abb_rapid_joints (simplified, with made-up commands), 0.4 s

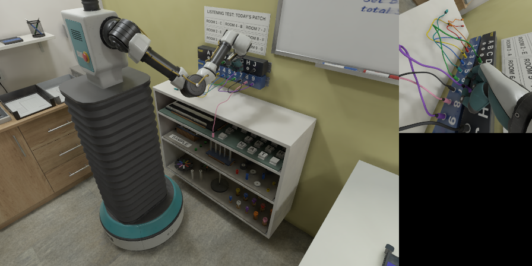R joints 32 33 93 63 -91 -81, 563 -344 1029, 48 -12 -87, 15 99 -5, 0, tips 17 35 106, 21 56 108, 7 46 62, -10 43 55, -22 42 50. Torso joints 413. Base. Camera -524 -1075 1549, 59 56 -58, 67 -74 -3
MoveAbsJ [32.4,33.0,93.2,63.0,-90.6,-80.6], v10, fine, tool0;
g_MoveTo 0.5;
Set_thumb [17.1,35.4,105.8];
Set_index [20.8,56.1,108.0];
Set_middle [6.7,45.6,62.4];
Set_ring [-10.4,42.8,55.5];
Set_little [-22.0,42.2,50.3];
Set_torso [412.5];
Set_base [0.0,0.0,0.0];

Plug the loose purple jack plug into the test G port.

MoveAbsJ [34.5,31.7,90.7,61.9,-91.6,-81.9], v30, fine, tool0;
g_MoveTo 0.4;
Set_thumb [18.8,43.5,102.5];
Set_index [20.9,46.8,101.5];
Set_middle [6.7,45.6,62.5];
Set_ring [-10.6,42.8,55.2];
Set_little [-21.3,41.4,50.3];
Set_base [0.0,0.1,0.0];
